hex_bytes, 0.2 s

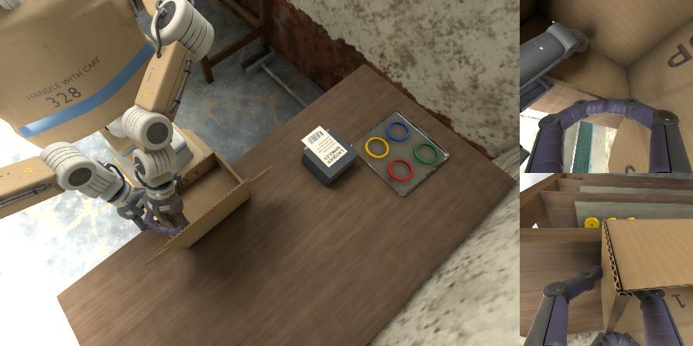R -293 736 142, 36 90 -23, 75 -14 65, 4, tips 0 -11 144, 0 10 145. L -259 684 100, -12 85 -51, 98 4 -18, 0, tips 0 7 129, 0 -6 130. Base. Camera 1585, -3 93 36, 100 3 0

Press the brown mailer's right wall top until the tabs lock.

8017FD81D800800800FFF80081B8008007CF7EA82A808846800800800FFF8007887AC8008AB775800800800
